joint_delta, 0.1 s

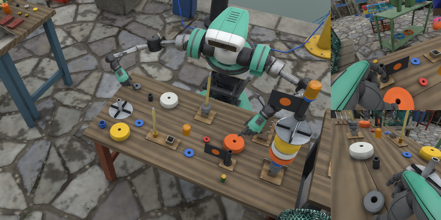R joints 30 74 9 61 115 -105 -58, 439 -542 55, -34 35 -87, 71 71 0, 50, tips 15 2 125, 15 91 125, 6 43 74, -10 41 66, -22 39 60. L joints 85 77 -43 109 95 -61 34, 607 256 183, -4 -48 -88, -100 9 0, 46, tips 15 -5 125, 15 -88 125, 6 -44 74, -10 -40 66, -21 -39 59. Torso joints 31. Base. Camera 1692 352 1523, -58 -30 -76, -44 90 -2

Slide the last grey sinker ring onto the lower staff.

R391478587545496524505494t500504500i500495500m500500500r500500499l500500500 L500500500500500500500499t500500500i500501500m500500500r500500500l500500500 B500500500
